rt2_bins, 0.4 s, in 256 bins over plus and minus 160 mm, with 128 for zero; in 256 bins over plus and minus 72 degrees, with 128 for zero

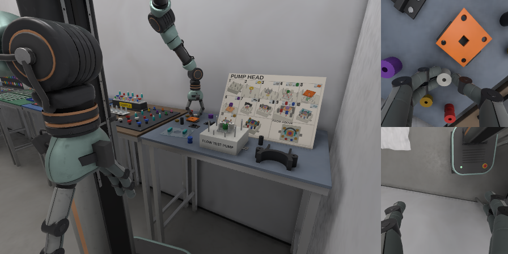R 182 -289 138, 0 0 -100, 0 100 0, 126, tips 0 -75 146, 12 74 147, -12 74 147. L 74 623 23, -1 1 -100, -91 -41 0, 16, tips 0 19 145, 12 -13 146, -12 -16 147. Base. Camera 392 -471 374, -28 89 -35, 95 30 -2

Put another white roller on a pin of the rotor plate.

0 128 128 128 128 128 128 0 128 128 128 128 128 128 128 128 128 150 97 155 128 128 127 255 128 121 125 128 134 126 128 132 126 128 128 128
